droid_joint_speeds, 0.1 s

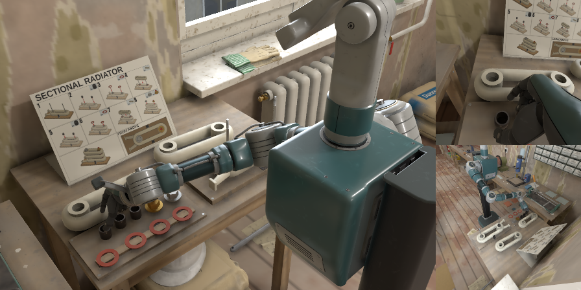R joints 58 -1 -85 75 14 -71 116, 588 220 63, 18 43 -88, 92 -38 0, 36, tips 15 12 124, 15 81 125, 6 44 74, -10 40 66, -22 39 60. Torso joints 733. Base. Camera -289 554 941, 62 -52 -59, -65 -76 -1

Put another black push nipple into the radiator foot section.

[0.00, -0.03, 0.00, -0.04, 0.00, 0.01, -0.01, 0.63, 0.000, 0.000, 0.000, 0.000, 0.000, 0.000, 0.000, 0.000, 0.000, 0.000, 0.000, 0.000, 0.000, 0.000, 0.000, 0.000, 0.000, 0.000, 0.00]
